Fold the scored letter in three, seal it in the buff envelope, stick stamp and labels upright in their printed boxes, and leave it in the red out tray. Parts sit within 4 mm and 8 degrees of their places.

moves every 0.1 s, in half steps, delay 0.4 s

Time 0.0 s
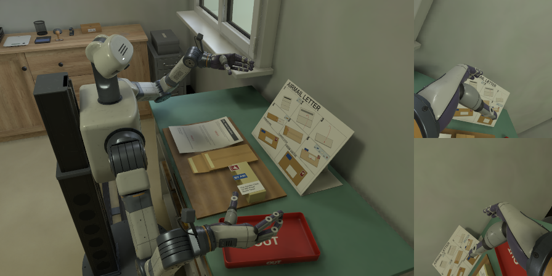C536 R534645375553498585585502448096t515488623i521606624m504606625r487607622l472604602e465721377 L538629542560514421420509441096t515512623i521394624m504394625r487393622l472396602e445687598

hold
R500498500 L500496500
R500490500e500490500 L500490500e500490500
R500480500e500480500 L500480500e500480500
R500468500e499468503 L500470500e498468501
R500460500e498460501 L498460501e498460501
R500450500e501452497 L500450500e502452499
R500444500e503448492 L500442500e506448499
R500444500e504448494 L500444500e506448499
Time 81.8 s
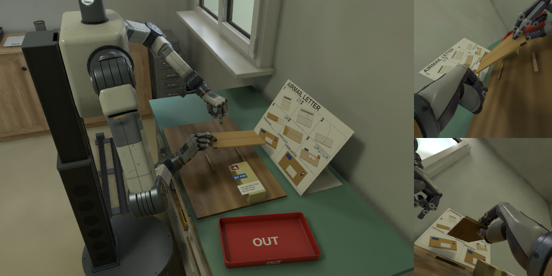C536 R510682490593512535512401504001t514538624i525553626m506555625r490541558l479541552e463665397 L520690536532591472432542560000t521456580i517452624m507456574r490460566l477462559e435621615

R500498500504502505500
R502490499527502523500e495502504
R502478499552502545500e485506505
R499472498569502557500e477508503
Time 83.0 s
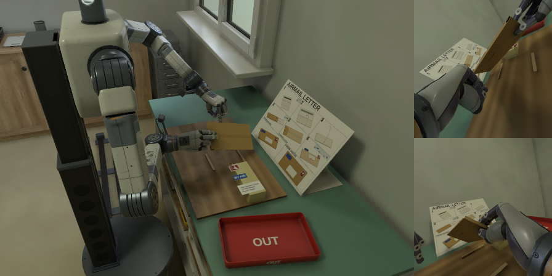C536 R510676489579532552561453436001t515538624i525553626m506555625r490542556l478542551e455668399 L520690536531591472432542560000t521456580i517452624m507456574r490460566l477462559e435621615

R489508496580524544500e456508515
R489514496577528543500e457508517
R488518497577530543500e453506516
R486522497577534543500e447506519
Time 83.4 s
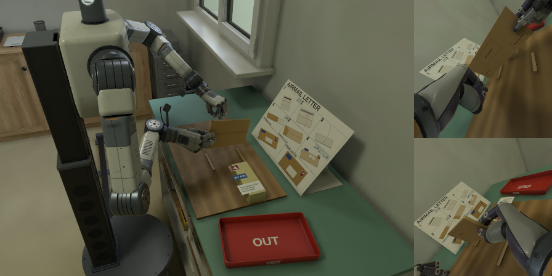C536 R509675489577526559557514419001t515538624i524553626m506555625r490543556l478542551e447670402 L520690536531591472432542560000t521456580i517452624m507456574r490460566l477462559e435621615

R484526498575536542500e444502518
R481530497573540542500e442502521
R481532497573544542500e440498522
R482534499568544540500e442498523
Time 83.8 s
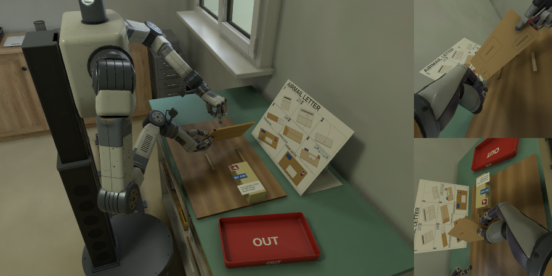C536 R507678488582519555529568433001t515538624i524553626m506555625r490543556l478542551e438671405 L520690536531591472432542560000t521456580i517452624m507456574r490460566l477462559e435621615

R484532498559542535500e448494521
R488522498539528524500e463496514
R493510499521516513500e481498506
R498504501509504505500e494500502
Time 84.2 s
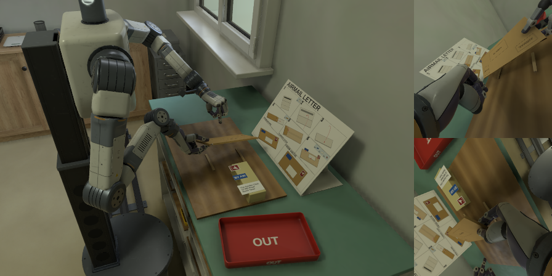C536 R504684487589519541495594466001t515538624i524553626m506555625r490543556l478542551e429671408 L520690536531591472432542560000t521456580i517452624m507456574r490460566l477462559e435621615

hold
hold
hold
hold
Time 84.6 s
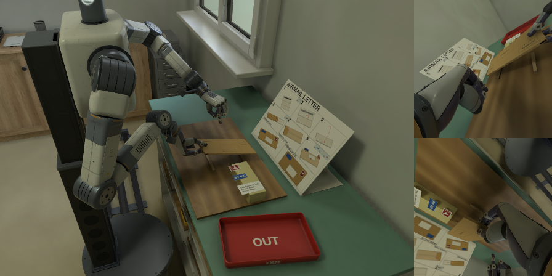C536 R502688486592524530477597493001t515538624i524553626m506555625r490543556l478542551e421671411 L520690536531591472432542560000t521456580i517452624m507456574r490460566l477462559e435621615

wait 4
R497512499497502503500
R496524500497502508500
R494530501496502511500
R494530501498500510500
R493528499497500508500
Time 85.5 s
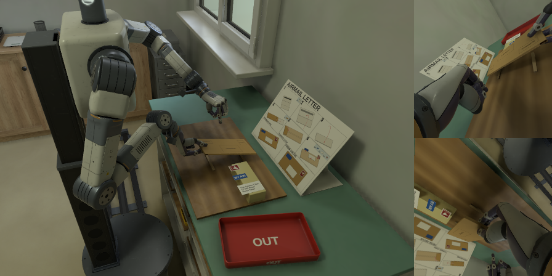C536 R502688486592525530477597493001t515538624i524553626m506555625r490543556l478542551e421671411 L520690536531591472432542560000t521456580i517452624m507456574r490460566l477462559e435621615

R495524498497500508500
R496522500495500509500t508537480i493476488m498480488
R497522499494500511500
R496522500493500514500
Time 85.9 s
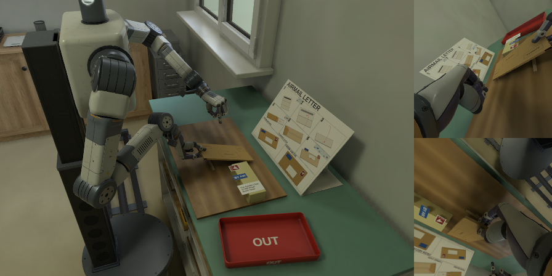C536 R500695486590532529470595490001t515538624i524553626m506555625r490543556l478542551e420671412 L520690536531591472432542560000t521456580i517452624m507456574r490460566l477462559e435621615

R496522500491502515500
R497514499494502511500i492474487m498480487
hold
hold
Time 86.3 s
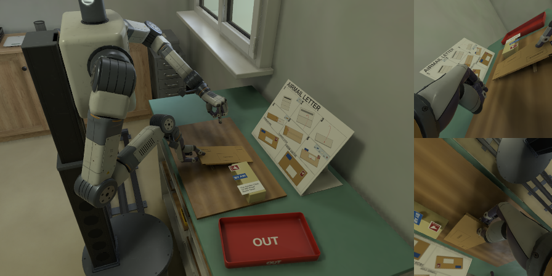C536 R500699486588538528464593488001t516539624i525555627m507555626r490543556l478542551e421671414 L520690536531591472432542560000t521456580i517452624m507456574r490460566l477462559e435621615

R500502500
hold
R500504500496500506500t503519492i496486494m499489494
R500504500494500511500t499500500i500499500m500499500
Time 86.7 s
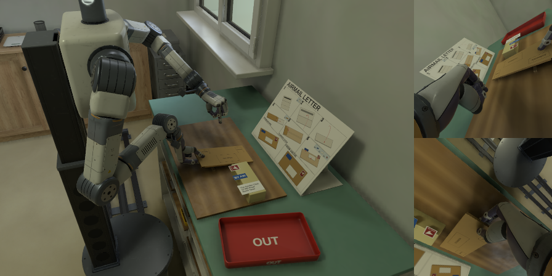C536 R499701486587543526460590486001t517539624i525555627m506555626r490543556l478542551e422672416 L520690536531591472432542560000t521456580i517452624m507456574r490460566l477462559e435621615

R503506501489500516500t500498500i500502500m500502500
R503506501490502517500t500496500i500503500m500504500e524510529
R503506503490502517500t500492499i499511499m500510499r500499502l500499501
R501506502490502517500t499492500i499513499r500497503l500499503
R503506501489500516500i498507498m500505499r500498506l500499503
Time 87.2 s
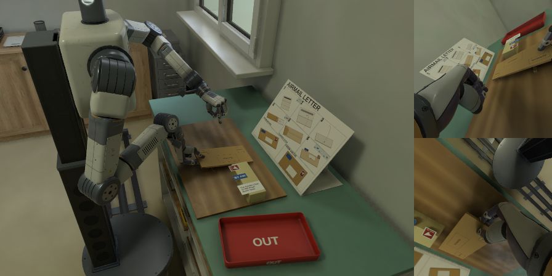C536 R499702486585547525456588483005t517537624i526557627m507556626r490543556l478542551e422672417 L520690536531591472432542560000t521456580i517452624m507456574r490460566l477462559e435621615

R502508499489500516500t499499501i498499499r500499504l501499505
R497508499493500514500t499502500m500503501r500500503e505502526
R492506497m500505502r500500502l500500503
R485504496i500498500m500507503r500500502l500500502
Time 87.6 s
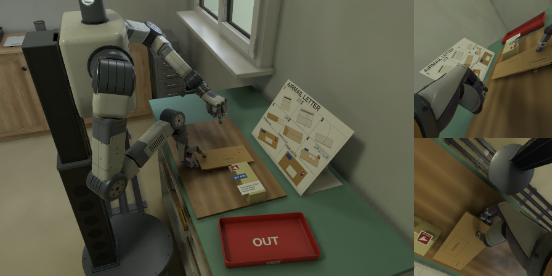C536 R499704486578559520445581477022t516528624i525568626m506561624r490540559l478541553e427675424 L520690536531591472432542560000t521456580i517452624m507456574r490460566l477462559e435621615

R482502495i500499500m500508503r500500502
R477502493497500499500m500509504r500500502
R472502490495500498500m500510503r500500502l500500501
R467502488493500499500m501511503r500500502 L500500500
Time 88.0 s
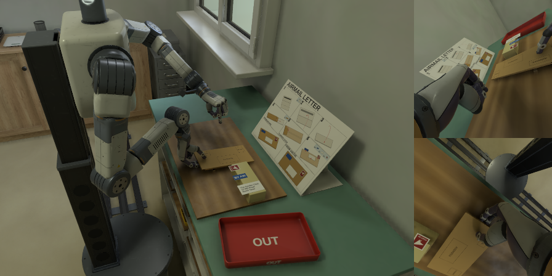C536 R499705486575564518441576475017t515530624i524565626m506559623r490540562l478540557e428675427 L520690536531591472432542560000t521456580i517452624m507456574r490460566l477462559e435621615

R465500489492500497500m501511503
R478486484488494481500m501511503l501499501 L499500492
R500462474477480453500m501511503e506492434 L499500477
R521446467465466435500 L499500463
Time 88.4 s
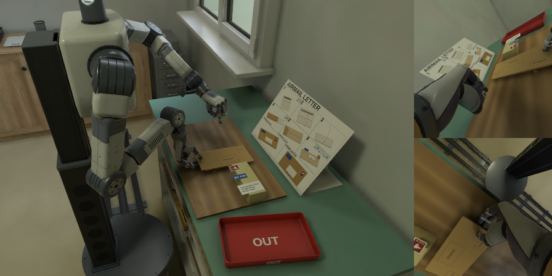C536 R494704484575564517441576473017t515530624i524564626m506560625r490540565l478540559e424674426 L520690536531591472432542560000t521456580i517452624m507456574r490460566l477462559e435621615

R532444469455456432500m500498499 L501498456
R532454473446454441500m499493498 L501500458
R529464476436452447500 L500500461
R530472478430452454500e563484440 L500502461
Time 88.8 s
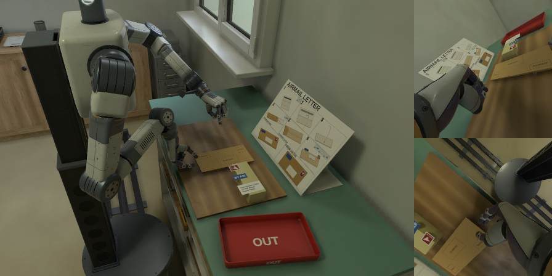C536 R493697480587546518466583456023t515530624i524564626m507571628r490540566l479539560e424672415 L520690532531591472432542560000t521456580i517452624m507456574r490460566l477462559e436623614

R530480478428454459500e566480441 L500500461
R530488478428456464500e565478443 L501500467
R529492481425456467500e561474445
R530494483421458469500e559468446
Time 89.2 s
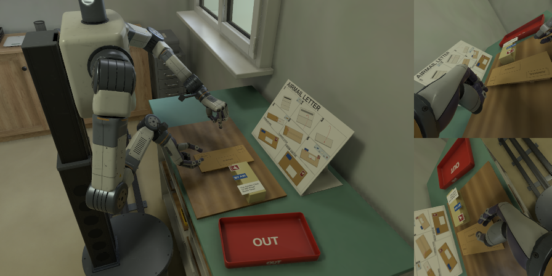C536 R499689476591524532509566425020t515530624i524564626m506565626r490540566l479539560e431671406 L520690525531591472432542560000t521456580i517452624m507456574r490460566l477462559e438627612

R530498485420458472500e556464449
R529502487420460476500e555462450
R531508486418462477500e554458453
R531510486417464479500e551456456
